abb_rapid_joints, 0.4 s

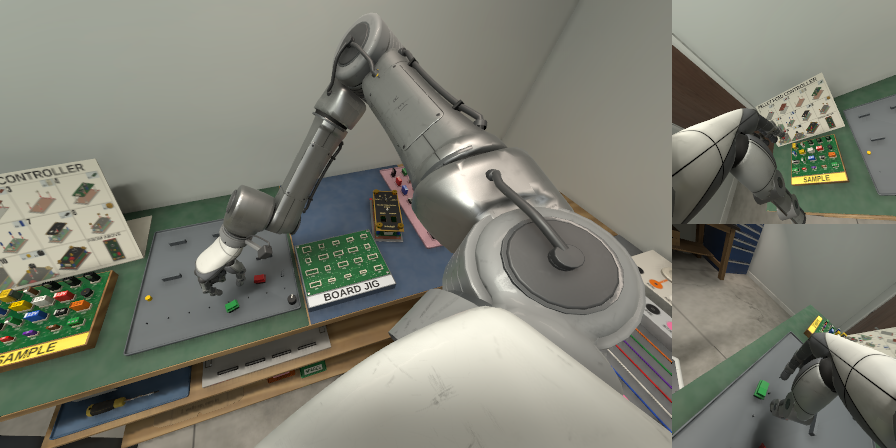R joints 94 47 -127 118 12 -8 72, 500 -26 91, 0 1 -100, 18 98 1, 19, tips 15 26 134, 16 75 135, 7 47 80, -11 43 72. L joints 51 74 -16 127 73 -99 54, 579 347 417, 0 0 -100, -100 0 0, 104, tips 9 10 133, 25 -112 135, 6 -113 135, -11 -113 131. Torso joints 826. Base. Head -39 48. Camera 117 -48 642, 51 -42 -75, -63 -77 0
T_ROB_R: MoveAbsJ [94.4,47.3,-126.9,117.9,12.5,-7.7,71.6], vmax, fine, tool0;
T_ROB_R: g_MoveTo 19.1;
T_ROB_R: Set_thumb [14.5,26.0,134.2];
T_ROB_R: Set_index [16.2,75.1,135.3];
T_ROB_R: Set_middle [6.6,47.5,80.0];
T_ROB_R: Set_ring [-10.6,43.4,71.5];
T_ROB_L: MoveAbsJ [51.4,73.6,-16.2,126.8,72.9,-99.2,54.1], vmax, fine, tool0;
T_ROB_L: g_MoveTo 103.7;
T_ROB_L: Set_thumb [8.8,9.9,133.1];
T_ROB_L: Set_index [24.9,-112.5,134.8];
T_ROB_L: Set_middle [6.5,-112.6,135.3];
T_ROB_L: Set_ring [-11.4,-113.3,131.3];
Set_torso [825.8];
Set_base [0.0,0.0,0.0];
Set_head [-39.3,48.3];

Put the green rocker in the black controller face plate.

T_ROB_R: MoveAbsJ [91.3,43.2,-126.1,114.1,11.4,-5.2,68.7], vmax, fine, tool0;
T_ROB_R: Set_thumb [14.6,25.9,134.7];
T_ROB_R: Set_index [16.5,75.6,135.0];
T_ROB_R: Set_middle [6.5,47.5,80.1];
T_ROB_R: Set_ring [-10.6,43.4,71.6];
T_ROB_L: MoveAbsJ [51.3,73.6,-16.1,126.9,73.0,-99.2,54.1], vmax, fine, tool0;
Set_head [-39.2,48.3];
